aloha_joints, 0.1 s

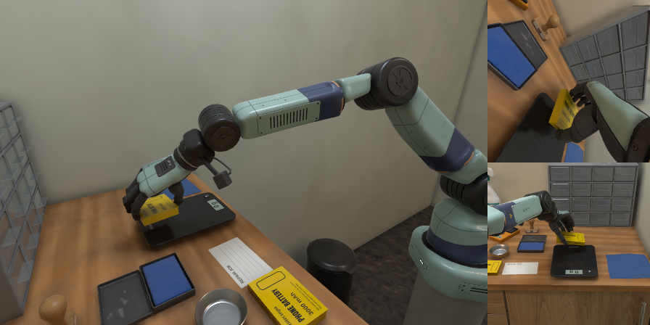R joints -12 49 19 53 -32 34 -15, 777 262 76, 36 -30 -89, 71 70 5, 71, tips 15 4 124, 22 90 125, 4 91 125, -12 84 122, -27 86 109. Camera 474 701 368, 21 -91 -35, -98 -22 -1
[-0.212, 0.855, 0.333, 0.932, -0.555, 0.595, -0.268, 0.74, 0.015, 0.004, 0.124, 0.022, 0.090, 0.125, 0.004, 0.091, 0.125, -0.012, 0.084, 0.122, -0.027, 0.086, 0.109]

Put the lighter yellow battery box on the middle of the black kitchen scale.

[-0.130, 0.744, 0.325, 1.164, -0.543, 0.480, -0.249, 0.59, 0.016, 0.018, 0.124, 0.021, 0.080, 0.125, 0.004, 0.086, 0.125, -0.012, 0.084, 0.122, -0.027, 0.087, 0.109]
